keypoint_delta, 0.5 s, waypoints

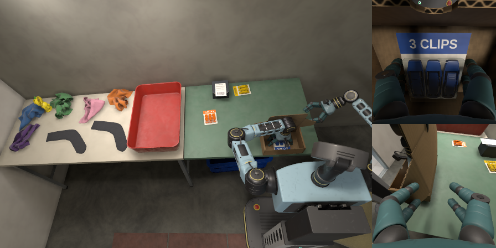R 547 1221 720, -81 58 -10, -15 -5 99, 56, tips 19 -36 131, 19 37 131, -19 37 131, -19 -37 131. L 397 1375 635, 0 100 0, -100 0 0, 112, tips 19 66 131, 19 -67 131, -19 -67 131, -19 67 131. Base. Camera 1390, -13 85 51, 99 15 0

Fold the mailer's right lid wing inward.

R466502474502499493498498502t500497500i500500500m500500500r500500500 L500508500510501499491501499t499497501i500502502m500502501r500495502 B500500500
